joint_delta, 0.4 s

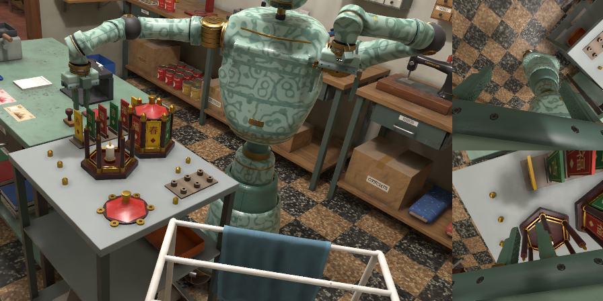R joints 82 74 -76 77 121 -109 -25, 455 -554 196, 0 0 -100, -88 47 0, 25. L joints 147 54 -114 120 162 -114 99, 353 239 408, 0 0 -100, 0 -100 0, 110. Torso joints 368. Base. Camera 1612 238 852, -85 -20 -50, -30 95 13

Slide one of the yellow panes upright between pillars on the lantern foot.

R430581497507480593376500 B500500500
